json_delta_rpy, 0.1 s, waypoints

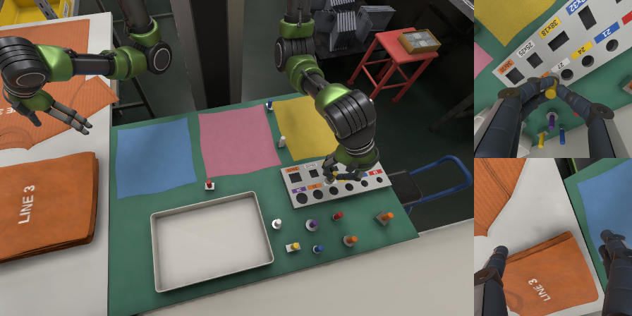R 258 -498 149, 0 0 -100, 34 94 0, 126, tips 0 -75 146, 12 74 147, -12 74 147. L 566 228 104, -2 -4 -100, 67 74 -4, 2, tips 0 11 145, 12 -7 146, -12 -9 147. Base. Camera 758 -100 707, -45 11 -89, 23 97 0

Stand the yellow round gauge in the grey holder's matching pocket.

{"right": {"position": {"x": -0.1, "y": -0.6, "z": 0.1}, "rotation": {"roll": -0.1, "pitch": 0.0, "yaw": -0.1}}, "left": {"position": {"x": 12.2, "y": 41.8, "z": -0.7}, "rotation": {"roll": 2.1, "pitch": -1.4, "yaw": 2.2}, "grip": 0.00, "thumb": {"thumb_x": 0.0, "thumb_y": -12.5, "thumb_z": -5.2}, "index": {"index_x": 0.0, "index_y": 9.0, "index_z": -4.0}, "middle": {"middle_x": 0.0, "middle_y": 11.2, "middle_z": -4.6}}, "base": {"forward": -0.4, "left": 0.1, "turn_left": 0.0}}
